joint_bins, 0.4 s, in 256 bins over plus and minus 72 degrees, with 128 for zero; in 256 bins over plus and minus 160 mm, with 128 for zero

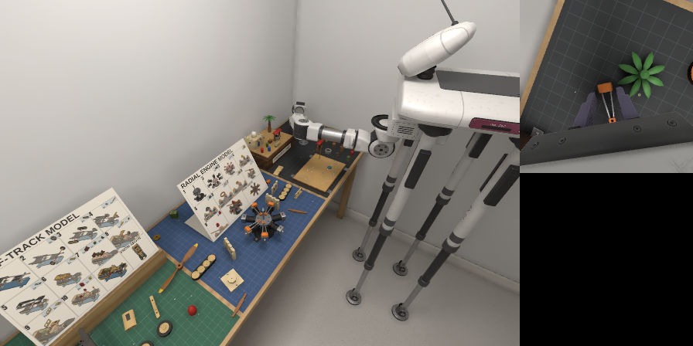R joints -3 89 99 81 94 60 -13, 736 -431 24, 13 -32 -94, -92 -39 1, 36. Torso joints 621. Base. Camera 355 1085 965, 31 -70 -65, -92 -38 -3

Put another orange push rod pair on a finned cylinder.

129 127 128 127 128 127 128 84 128 128 128 128
